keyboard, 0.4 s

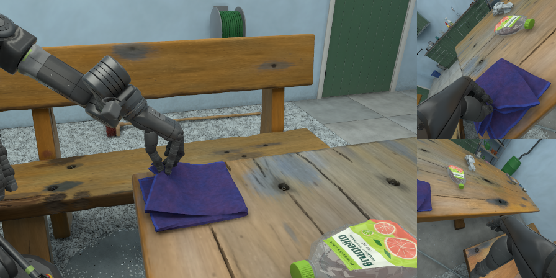R -290 235 396, 0 100 0, 87 0 -50, 96, tips 15 -12 123, 21 106 124, 4 106 125, -13 107 122, -28 104 102. L -92 401 693, 0 100 0, -100 0 -10, 0, tips 14 -37 125, 22 -51 126, 3 -50 125, -13 -47 122, -28 -49 109. Camera 1209, 0 43 90, 100 0 0

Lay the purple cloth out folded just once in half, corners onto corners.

L> d35 r50 w9 q1
